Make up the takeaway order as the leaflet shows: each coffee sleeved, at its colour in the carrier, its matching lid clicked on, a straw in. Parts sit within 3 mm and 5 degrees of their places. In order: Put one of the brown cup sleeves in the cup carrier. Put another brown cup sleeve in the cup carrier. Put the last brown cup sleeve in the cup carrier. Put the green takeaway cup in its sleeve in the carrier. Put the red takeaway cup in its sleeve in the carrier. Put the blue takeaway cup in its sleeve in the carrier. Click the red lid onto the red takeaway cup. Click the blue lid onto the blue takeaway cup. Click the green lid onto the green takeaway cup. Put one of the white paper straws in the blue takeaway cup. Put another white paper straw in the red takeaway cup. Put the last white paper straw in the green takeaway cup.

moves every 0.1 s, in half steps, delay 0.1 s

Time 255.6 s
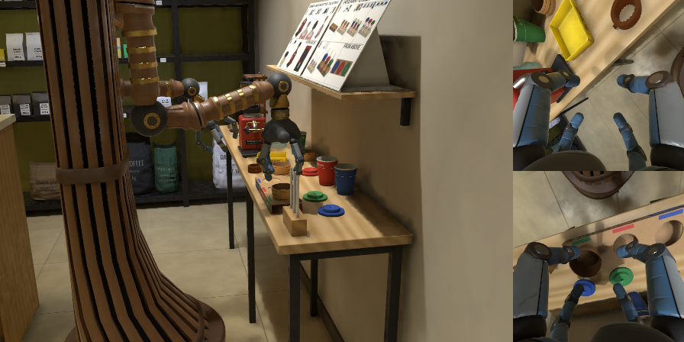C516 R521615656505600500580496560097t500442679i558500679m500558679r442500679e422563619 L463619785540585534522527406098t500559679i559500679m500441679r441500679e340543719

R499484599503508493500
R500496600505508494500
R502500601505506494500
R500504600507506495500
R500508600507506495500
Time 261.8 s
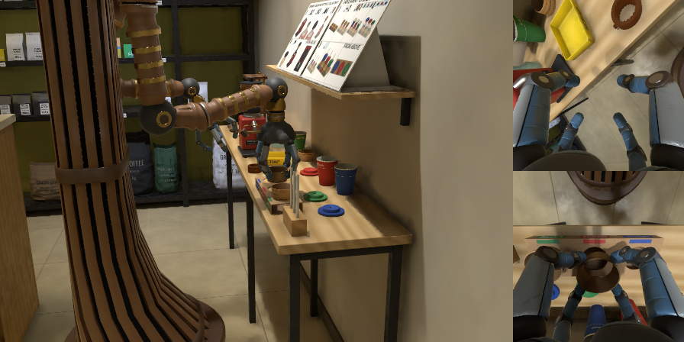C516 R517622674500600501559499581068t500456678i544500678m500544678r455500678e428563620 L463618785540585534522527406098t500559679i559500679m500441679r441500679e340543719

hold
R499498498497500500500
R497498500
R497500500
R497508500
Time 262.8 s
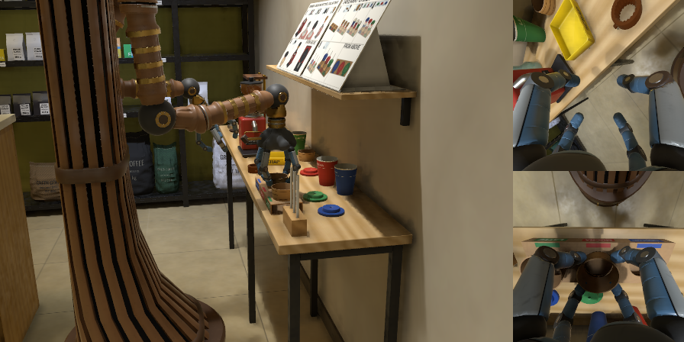C516 R517627672500600500558501581068t500456678i544500678m500544678r455500678e427563620 L463618785540585534522527406098t500559679i559500679m500441679r441500679e340543719

R499504498
hold
hold
hold
Rt500504499i494500498m500494498r506500498 L516496501502504499500
Rt500501500i499500500m500499500r501500500 L538492505505510497500
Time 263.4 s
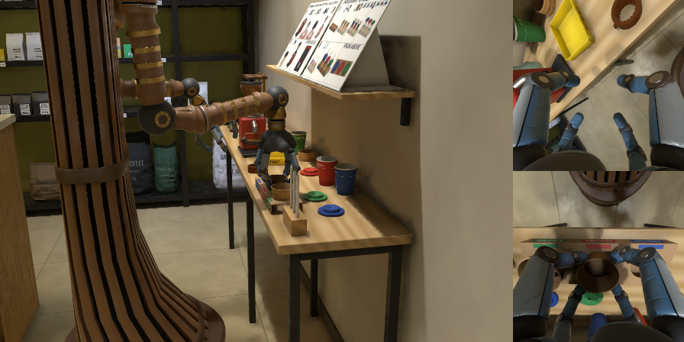C516 R517628672500600500558500581068t500456678i544500678m500544678r455500678e427563620 L463618785541585534521527406098t500559679i559500679m500441679r441500679e340543719

Rt500499500i501500500m500501500r499500500 L564488511507516495500e531524537
Rt500499500i501500500m500501500r499500500 L585486516508522494500e543532548
R499498498t500498500i502500500m500502500r498500500 L598484517510524493500e555536547
R499492498t500498500i503500500m500502500r497500500 L603484518511524492500e563534541
R499478498t500492500i508500500m500508500r492500500 L603484518511526492500e568532538
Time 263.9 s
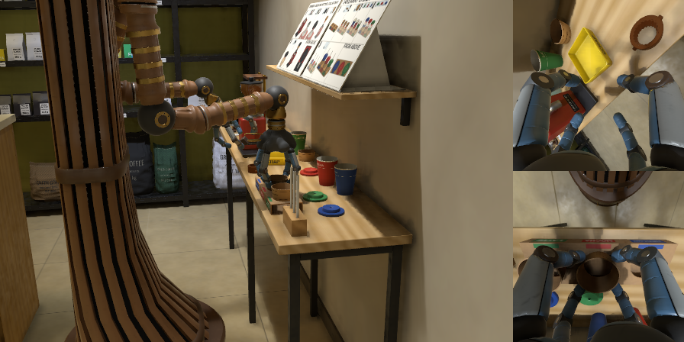C516 R517628672500600500558500581074t500453679i546500678m500547678r452500678e427563620 L485615789551580532506534406098t500559679i559500679m500441679r441500679e351550729

R496464498502498499500t500502500i498501500m500498500r502500500 L603484518513526494500e573530534
R486454490505490497500t500510500i490500500m500491500r509500500 L603488518513524494500e578530531
R475450478505480494500 L605490517513522494500
R469456463503472493500t500512500i489500500m500489500r511500500 L605496517514522495500
R468464451499466496500t500512500i489500500m500489500r511500500 L604500520512524496500
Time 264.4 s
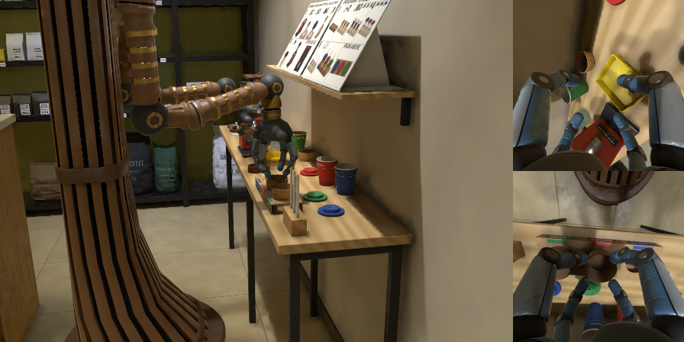C516 R513617670503600503549496587061t500460679i540500679m500541679r458500678e421563620 L515612794562574528486545411098t500559679i559500679m500441679r441500679e372558738

R474476442493464497500t500512500i489500500m500489500r511500500e455498502 L604510520508524501500
R481484438489464498500t500511500i488500500m500488500r511500500 L603520521506522508500
R483492434484468499500t500505500i493500500m500490500r511500500 L591530522502518516500
R483498431483470500500t500504500i495500500m500495500r505500500 L578538521496516522500
R479504422480470499500i496500500m500496500r505500500 L565542516494514526500
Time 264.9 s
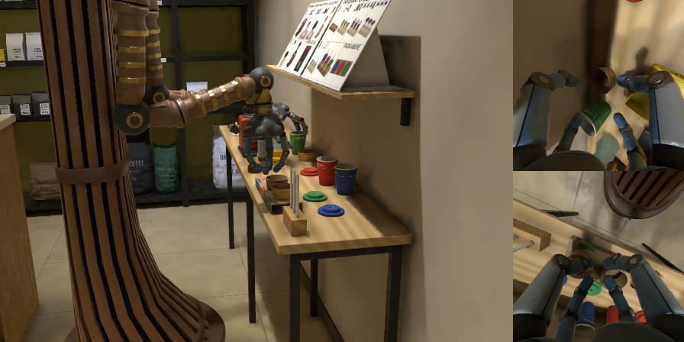C516 R508612653506600496519503598030t500475679i526500679m500525679r473500679e409562620 L543619800561577518465547419098t500559679i559500679m500441679r441500679e403563739

R474508411477470499500t500508496i489500495m500489495r510500495 L554542514492512530500
R468510403479474498500t500501500i499500500m500499500r501500500 L538534512491508526500
R462512397480480497500t500499501i501500501m500501501r500500501 L525526507494506519500e586476503
R458516398483486493500m500504502 L510516503496502512500
R454518400486494490500 L503502498498500504500
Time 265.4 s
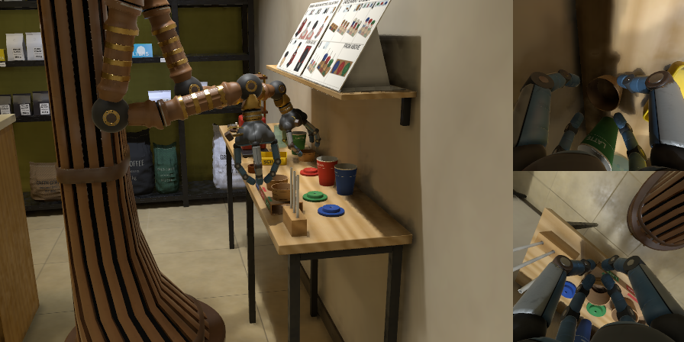C516 R500614628510598481496520598024t500478679i522500679m500522679r477500678e394559617 L554630803544589507449532420098t500559679i559500679m500441679r441500679e435558740

R448522402491506487500
R445522404497516485500e413464505 L497496500
R445524411501524484500e421464506
R449522421506532484500e433466488
R453520433510534486500e445470487
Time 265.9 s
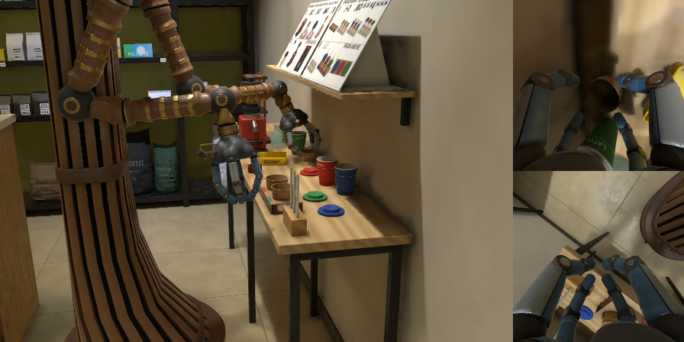C516 R487620602519595476510522597025t500478679i523500679m500523679r477500679e371551616 L554630803543590507449531420098t500559679i559500679m500441679r441500679e437557740

R458518444512534486500e454472483
R463516450514534488500e463476489
R465516456515534490500e471480496
R466514463513532491500e473482490
R471512466511530492500e478486493
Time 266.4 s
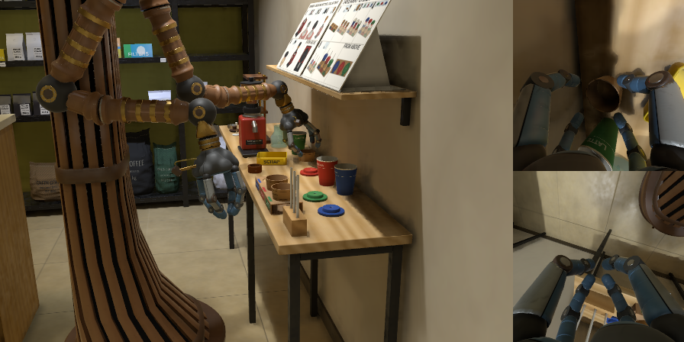C516 R477625588522596481543507590025t500478679i523500679m500523679r477500679e359543613 L554630803543590507449531420098t500559679i559500679m500441679r441500679e438557740

R476510473511524495500e486490500
R482506481509518496500e490492497
R489504488506510498500e494494495
R495502496502504499500e499498496
hold
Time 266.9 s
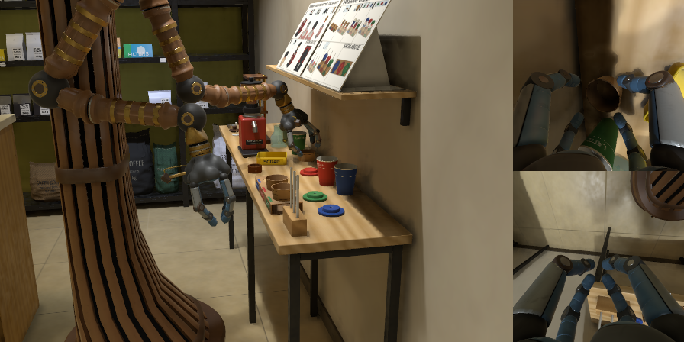C516 R472627583523596485558499581025t500478679i523500679m500523679r477500679e355540611 L554630803543590507449531420098t500559679i559500679m500441679r441500679e438557740

R500498500
hold
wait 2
R498500501
hold
hold
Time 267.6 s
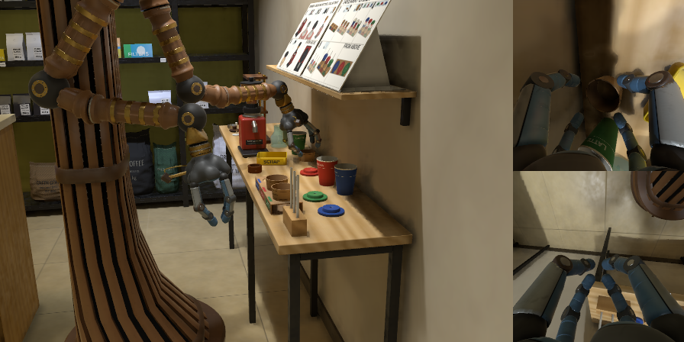C516 R472627583523596485558499581025t500478679i523500679m500523679r477500679e355540611 L554630803543590507449531420098t500559679i559500679m500441679r441500679e438557740

L500502500499500506500
L503506500498500511500
L503514500499500516500
L503522500498500521500t500498500i497500500m500503500r503500500
L500522500497500520500t500492500i492500500m500508500r508500500
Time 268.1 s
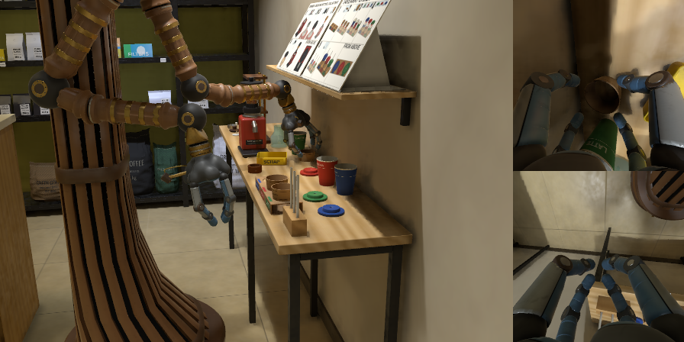C516 R472627583523596485558499581025t500478679i523500679m500523679r477500679e355540611 L555632803537593506447526420098t500559679i559500679m500441679r441500679e443555741

L500516500498500514500t500488500i488500500m500512500r512500500
R497500500 L499512498500500510500t500488500i489500500m500511500r511500500
L499508498500500507500t500493498i489500497m500511497r511500497
L497502500499500506500t500499500i499500500m500501500r501500500
L497500500500500503500t500493498i491500497m500510497r509500497
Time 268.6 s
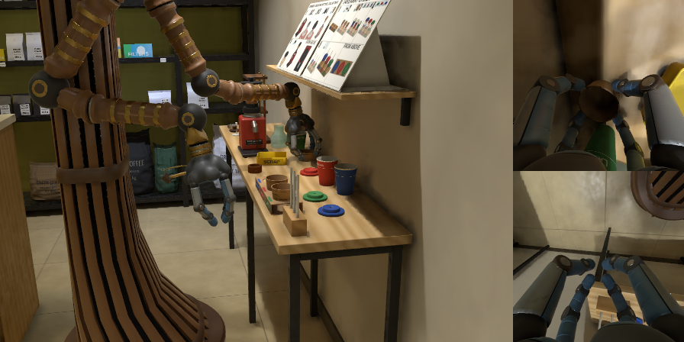C516 R472627583523596485558499581025t500478679i523500679m500523679r477500679e355540611 L555637803525597504444518419073t500546678i547500678m500453679r453500678e452551743

Lt500482494i475500491m500524491r525500491
Lt500472487i461500481m500539481r539500481
Lt500473488i462500482
Lt500476490i467500485m500532486r534501485
Lt500479492i470500488m500529488r531501487
